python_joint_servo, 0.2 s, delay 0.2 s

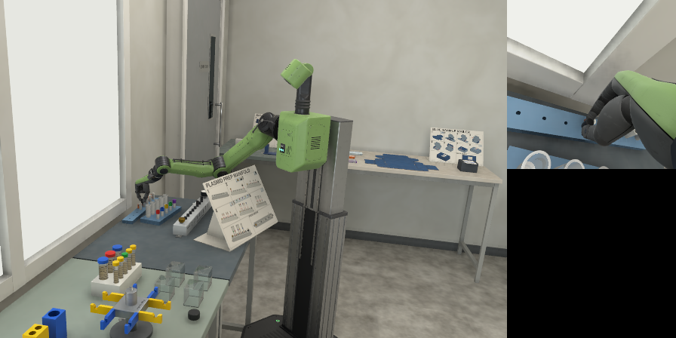R joints 24 38 74 -78 56, 537 -547 83, 0 -7 -100, 40 -91 7, 1, tips 15 35 124, 16 59 125, 6 44 65, -10 42 57. Torso joints 786. Base. Camera 1397 1396 803, -60 -76 -25, -79 61 6
arm.servo_j([0.412, 0.657, 1.285, -1.368, 0.980])
arm.gripper.move(0.001)
arm.move_thumb(0.015, 0.035, 0.124)
arm.move_index(0.016, 0.059, 0.125)
arm.move_middle(0.006, 0.044, 0.065)
arm.move_ring(-0.010, 0.042, 0.057)
torso.move(0.786)
base.move(0.000, 0.000, 0.000)

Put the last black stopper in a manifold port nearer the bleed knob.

arm.servo_j([0.185, 0.759, 1.742, -1.638, 1.004])
arm.gripper.move(0.000)
arm.move_thumb(0.016, 0.047, 0.120)
arm.move_index(0.018, 0.048, 0.121)
arm.move_middle(0.006, 0.045, 0.063)
arm.move_ring(-0.010, 0.043, 0.056)
